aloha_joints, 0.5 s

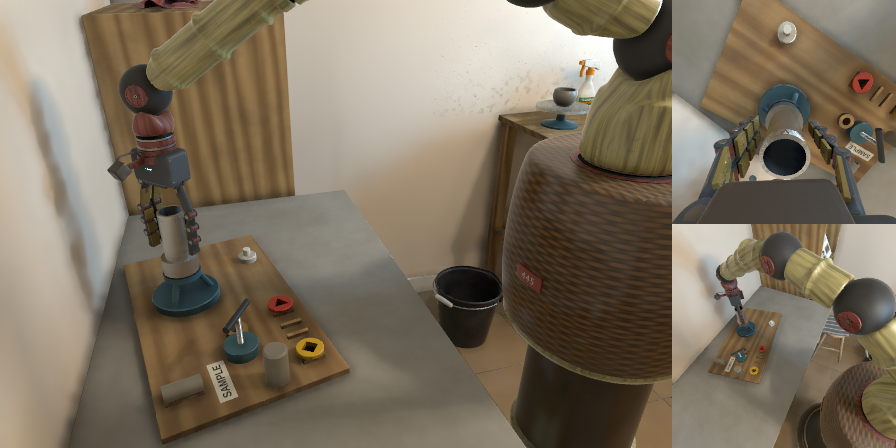R joints 24 63 10 51 0 56 117, 762 -320 996, 0 0 -100, -63 78 0, 78. Torso joints 413. Base. Camera 751 545 1441, -30 -84 -46, -94 35 -2
[0.413, 1.092, 0.173, 0.897, 0.000, 0.977, 2.046, 0.59, 0.413, 0.000, 0.000, 0.000]

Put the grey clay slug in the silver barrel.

[0.414, 0.988, 0.161, 0.945, 0.002, 1.038, 1.654, 0.59, 0.413, 0.000, 0.000, 0.000]
